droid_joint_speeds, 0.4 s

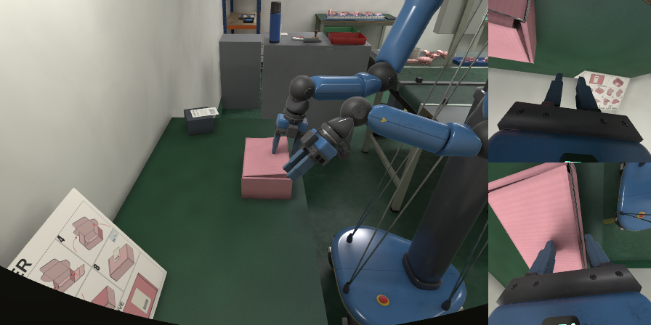R joints -29 16 84 -5 -90 -62, 514 3 99, 17 0 -99, -99 -1 -17, 57. L joints -10 -11 115 -23 -63 24, 510 216 167, 69 23 -69, -22 97 11, 28. Torso joints 761. Base. Camera 591 887 648, 5 -83 -56, -100 -6 -1

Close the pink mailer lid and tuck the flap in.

[0.07, 0.20, -0.35, 0.15, -0.16, -0.06, 0.39, 0.00, 0.00, 0.00, 0.00, 0.00, 0.00, 0.70, 0.000, 0.000, 0.000, 0.000]
